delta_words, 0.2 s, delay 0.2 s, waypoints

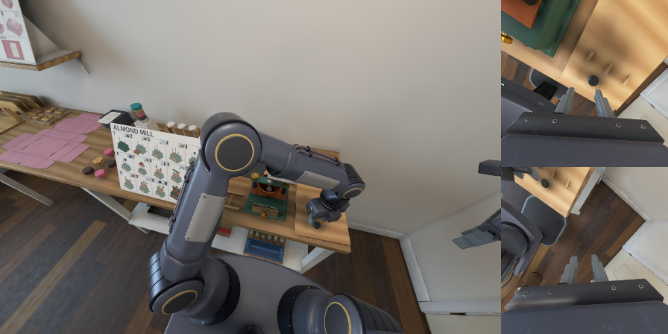R 469 376 115, 0 100 0, 90 0 44, 26. L 235 566 238, 0 100 -3, 97 1 24, 39. Base. Camera 657, 0 76 65, 100 0 0

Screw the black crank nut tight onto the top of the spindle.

R left 1 L right 21 down 31 away 9 tipaway 1 cw 6 B500500500
